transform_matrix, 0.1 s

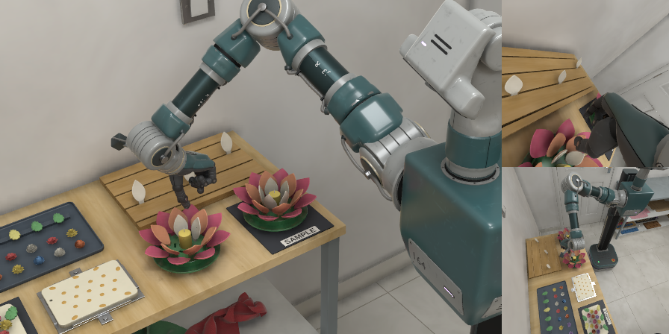R 307 -538 97, -7 3 -100, -81 -58 4, 23, tips 15 21 124, 15 73 125, 6 44 74, -10 40 66, -21 39 59. Base. Camera 659 681 1035, -30 -76 -57, -91 40 -5
matrix: 0.581 -0.811 -0.066 0.307 -0.812 -0.583 0.028 -0.538 -0.061 0.037 -0.997 0.097; gripper: 0.023; thumb: 0.015 0.021 0.124; index: 0.015 0.073 0.125; middle: 0.006 0.044 0.074; ring: -0.010 0.040 0.066; little: -0.021 0.039 0.059
base: 0.000 0.000 0.000

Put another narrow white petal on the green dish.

matrix: 0.226 -0.973 -0.051 0.303 -0.972 -0.229 0.052 -0.553 -0.062 0.038 -0.997 0.097; gripper: 0.022
